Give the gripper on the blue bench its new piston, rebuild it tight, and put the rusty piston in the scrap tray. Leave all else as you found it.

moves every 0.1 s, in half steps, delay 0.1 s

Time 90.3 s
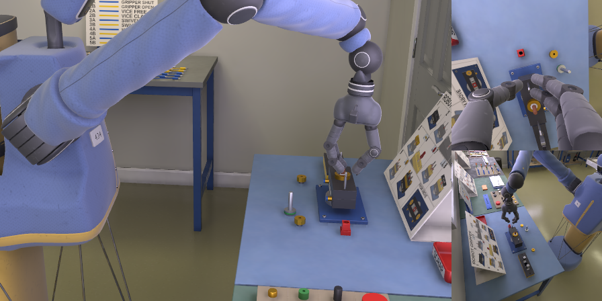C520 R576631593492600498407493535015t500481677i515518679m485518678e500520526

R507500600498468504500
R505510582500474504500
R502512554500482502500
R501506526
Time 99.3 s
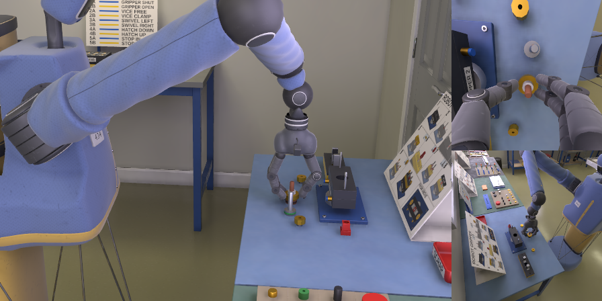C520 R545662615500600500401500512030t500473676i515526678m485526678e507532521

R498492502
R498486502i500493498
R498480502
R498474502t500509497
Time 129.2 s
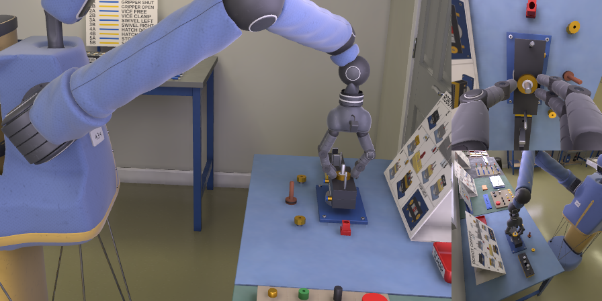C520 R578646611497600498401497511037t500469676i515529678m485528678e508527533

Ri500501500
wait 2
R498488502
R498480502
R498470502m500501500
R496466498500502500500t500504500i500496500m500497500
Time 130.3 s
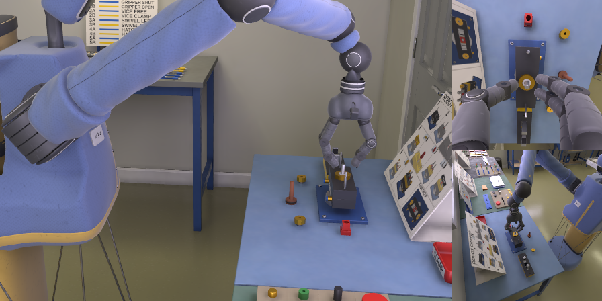C520 R577635607498600499401498516031t500472676i515526678m485526678e504523530

R489488405502532498500t500503500m500496500
R487508403500532500500t500502499i500498499m500499500
R488534411500530500500t500501500i500499500m500499500
R489554425500526498500t500503500i500498500m500499500e490538435
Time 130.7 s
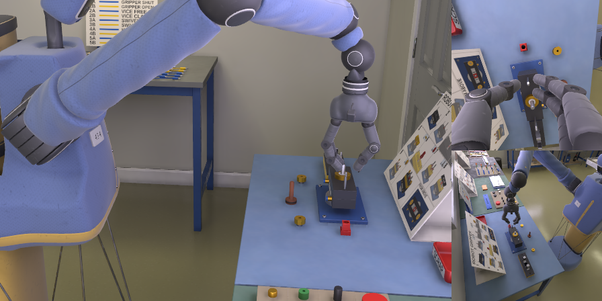C520 R575634585499600500408499540022t500477676i515521678m485523678e496525509

R491572441500520498500t500506498i500495499m500496499e500544448
R493578460498514500500t500499500i500501500m500499500e512548462
R496570480498508500500t500497501m500500501e518544478
R497552494i500503501e513532488
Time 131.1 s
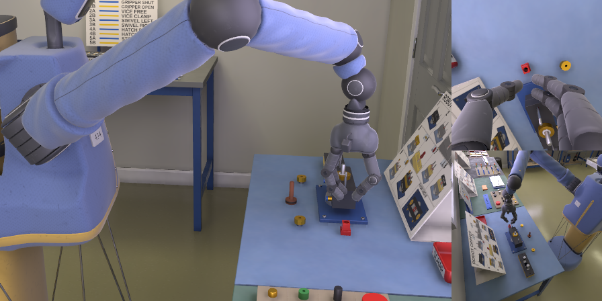C520 R574650574499600500414499552018t500480676i515520677m485520677e497534501

R496528500
hold
R498496502
hold
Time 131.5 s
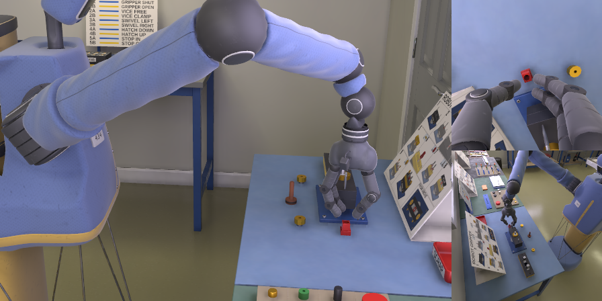C520 R573655573500600500415500552022t500477677i515522678m485521678e498536500

hold
R500516502500502500500
R498532502
R498534502500502500500
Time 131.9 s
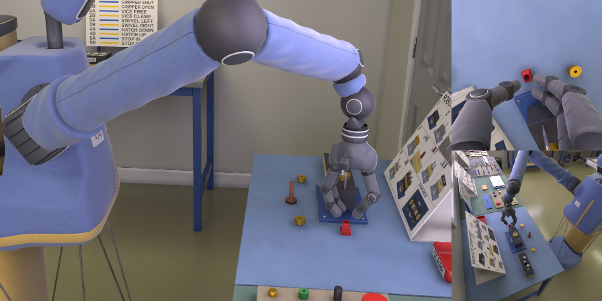C520 R574658573500600500415500553022t500477677i515522678m485521678e499538500

R498520502
R498510502
R498506502
hold
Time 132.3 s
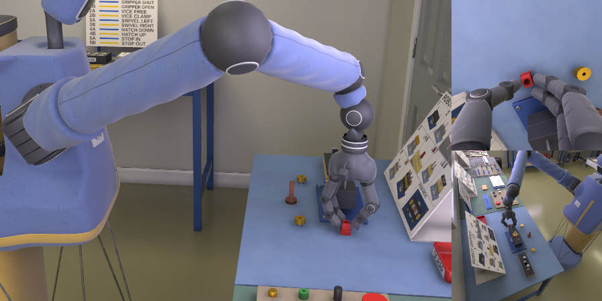C520 R574663573500600500415500553022t500477677i515522678m485521678e500540500

hold
Rt500504500i500495500m500495500
Rt500505500m500494500
Rt500505500i500494500m500494500
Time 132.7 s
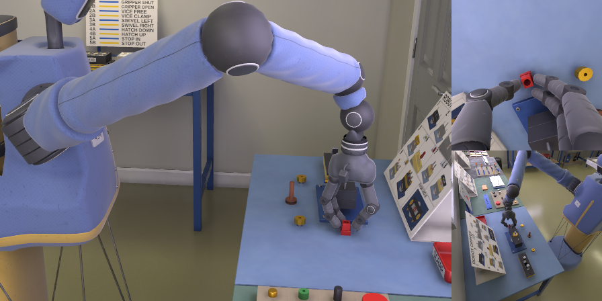C520 R574663573500600500415500553020t500478677i515521678m485520678e500540500

Rt500505500i500494500m500494500
Rt500505500i500499500m500494500
Rt500500499m500494499
Rt500499499m500494499
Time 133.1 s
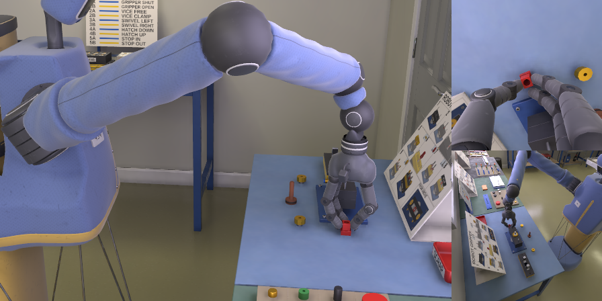C520 R574663573500600500415500553009t500483677i515518679m485512678e500540500

Rt500504498i500494498m500498499
Rt500508498i500493498m500498499
Rt500510497i500492497m500498498
Rt500508498
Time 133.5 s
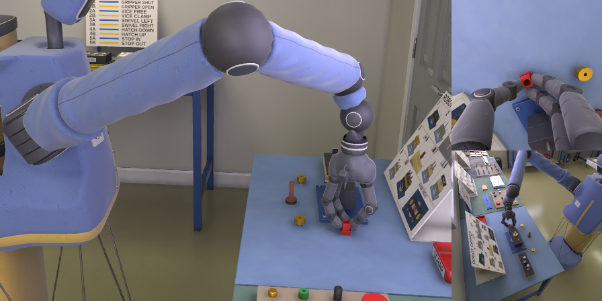C520 R574663573500600500415500553006t500484676i515517679m485508677e500540500

Ri500491497
Rt500506498
hold
hold
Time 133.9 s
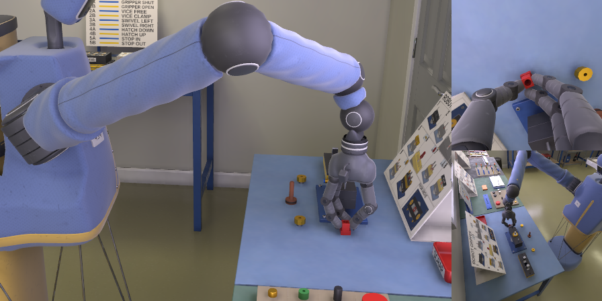C520 R574663573500600500415500553004t500485677i515518679m485506676e500540500

R496494502
R496490502
R498484502
R498478502
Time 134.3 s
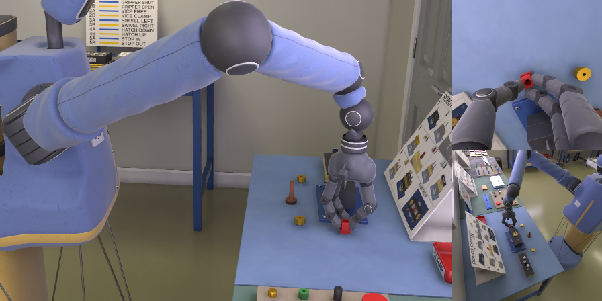C520 R573662573500600500415500553004t500485677i515518679m485506676e500540499

R498454504e488476503
R499428506e483464508
R500404518e482456516
R501398530500500500500e487454528
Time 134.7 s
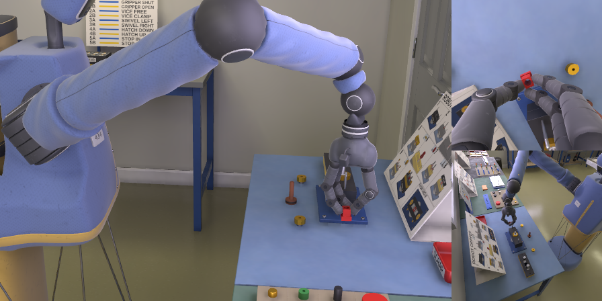C520 R574649575500600500415500553004t500485677i515518679m485506676e496533501

R505400548e495454545
R508410566e505460558
R510428585500498502500e518468572
R511450595e527478581
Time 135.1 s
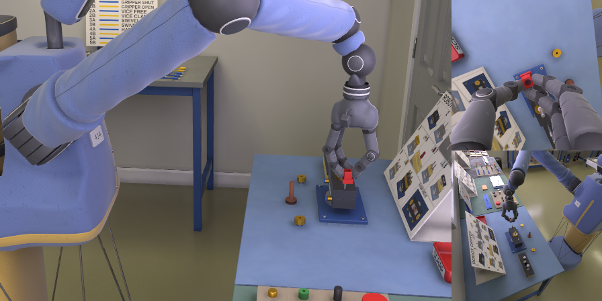C520 R575630588500600501415499553004t500485677i515518679m485506676e496523513

R512474603498498502500
R512490605500498502500e533490593
R508502590e520484582
R505504564500500500500e515490559
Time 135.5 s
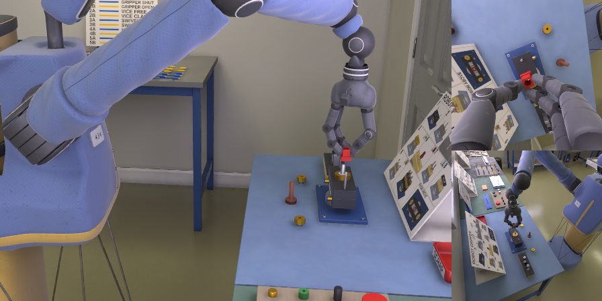C520 R578627607498600500415498552004t500485677i515518679m485506676e501520527

R500502532e511502527
R501500510502500500500
hold
R498498500
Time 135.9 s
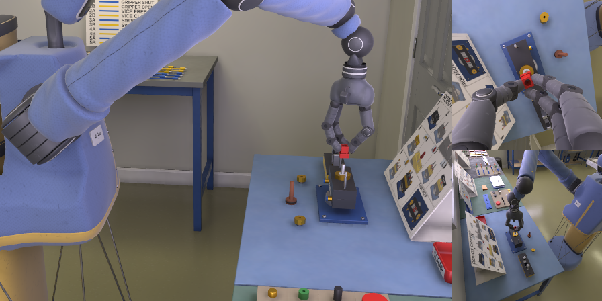C520 R579628612497600501415497552004t500485677i515518679m485506676e502519535

hold
hold
R498508502498500502500
R498520502496500504500
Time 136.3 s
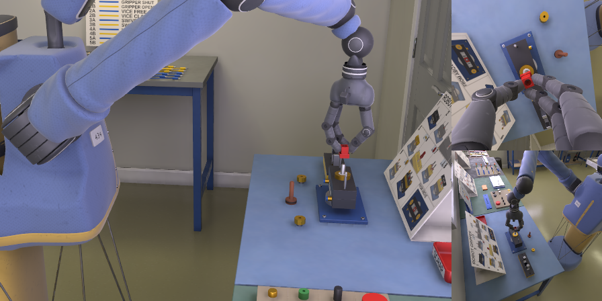C520 R579628613497600501415497552004t500485677i515518679m485506676e502519535

R500522504
R498516502
R496512500
R496510502
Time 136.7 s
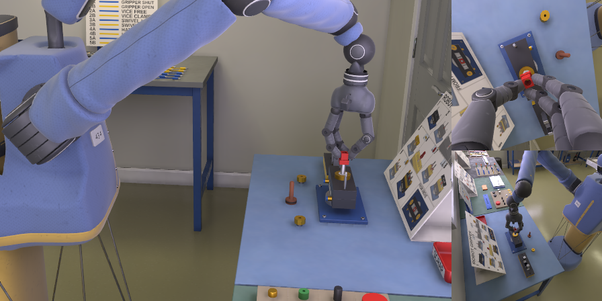C520 R579633613495600499415496552004t500485677i515518679m485506676e505521537

hold
R498500502
hold
hold
R498506502
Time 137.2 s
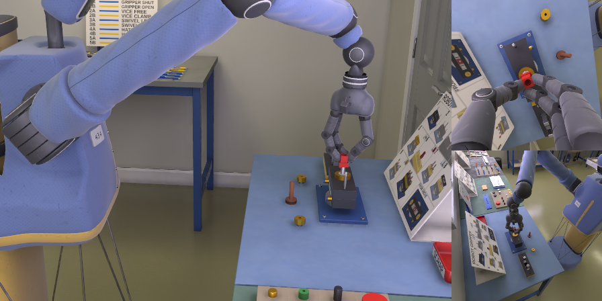C520 R579635613496600499415497552004t500485677i515518679m485506676e505522536

R498516502
R498520502
R498518502t500505498i500489496
R498510502
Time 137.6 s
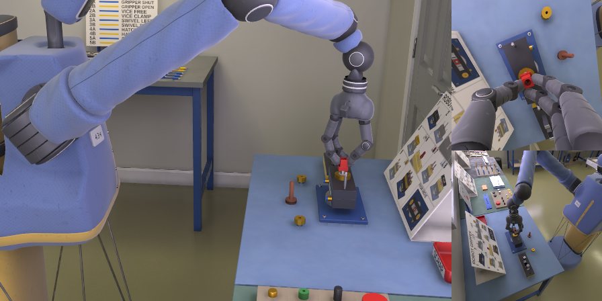C520 R579638613495600499415496552004t500485677i515518679m485506676e507524536

R498504502t500504498i500492497
R498500502t500501499i500497499
Rt500499500i500501500m500501500
R498498502t500498500i500503500m500503500
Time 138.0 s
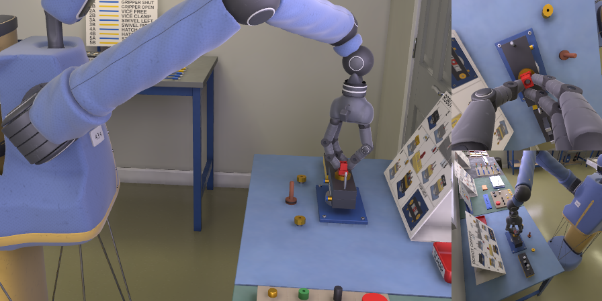C520 R579640613496600499415497552005t500484676i515518679m485506676e507525535

Rt500497500i500504500m500504500
Rt500496500i500504500m500505500
Rt500495500m500510502
Ri500500499m500510502
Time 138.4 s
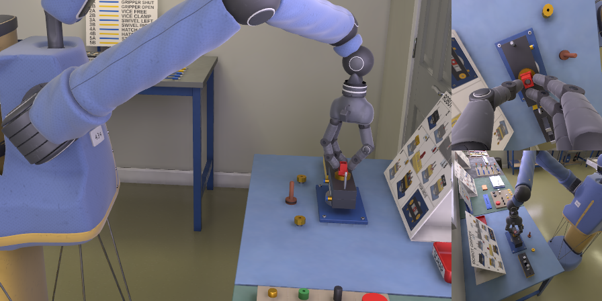C520 R579640613496600499415497552014t500480677i515522679m485511676e507525536

hold
Rm500504501
Ri500499500
hold
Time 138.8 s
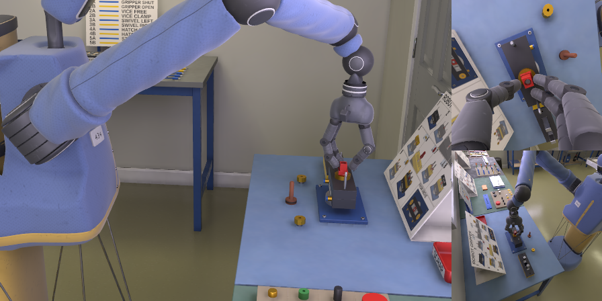C520 R579640613496600499415497552021t500478677i515521678m485520678e507525536

Rm500501500
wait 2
R496490502t500492500i500508500m500509500
R496482502t500483500i500516500m500517500
R498474502t500478500i500522500m500523500e493488507
R499470506500498500500i500517500
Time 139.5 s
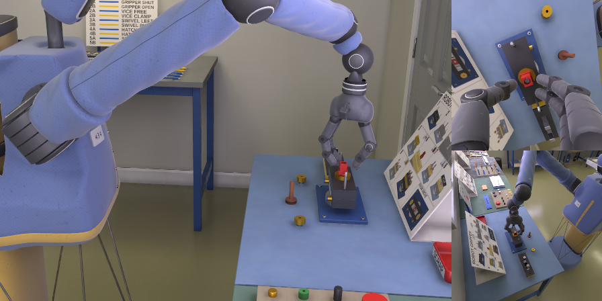C520 R579638613496600499415496552043t500466677i515532678m485532678e507524535

R501468528500494500500
R502474554500488498500
R505490582500482498500
R507504598500480498500e521506580
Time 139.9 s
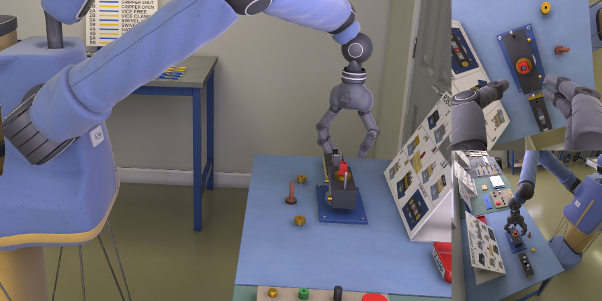C520 R580633623496600499411497545068t500454677i515545678m485545678e507521545

R508516606502478498500e524512588
R508520606502478496500
R508524604502478496500
R508526602502478496500
